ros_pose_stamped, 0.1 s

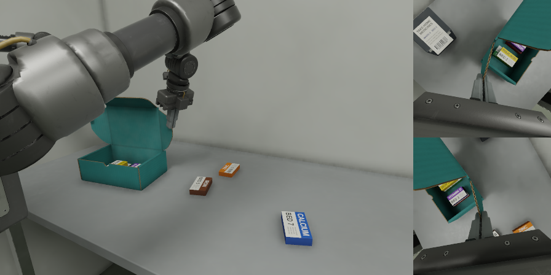R 641 -172 187, 17 33 -93, 90 -43 1, 2. L 651 172 189, 15 -34 -93, -93 -38 -1, 2. Base. Camera -129 -592 403, 89 34 -29, 35 -94 -4
right_pose: {position: {x: 0.6412, y: -0.1716, z: 0.1872}, orientation: {x: -0.831, y: -0.523, z: -0.161, w: 0.097}}
right_gripper: {position: 0.0020}
left_pose: {position: {x: 0.6512, y: 0.1724, z: 0.1889}, orientation: {x: 0.814, y: -0.549, z: 0.160, w: 0.103}}
left_gripper: {position: 0.0020}
base: {forward: 0.0000, left: 0.0000, turn_left: 0.000}

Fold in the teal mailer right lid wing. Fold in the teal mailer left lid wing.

right_pose: {position: {x: 0.6289, y: -0.1617, z: 0.1869}, orientation: {x: -0.887, y: -0.423, z: -0.169, w: 0.083}}
right_gripper: {position: 0.0002}
left_pose: {position: {x: 0.6388, y: 0.1640, z: 0.1886}, orientation: {x: 0.872, y: -0.451, z: 0.169, w: 0.085}}
left_gripper: {position: 0.0000}
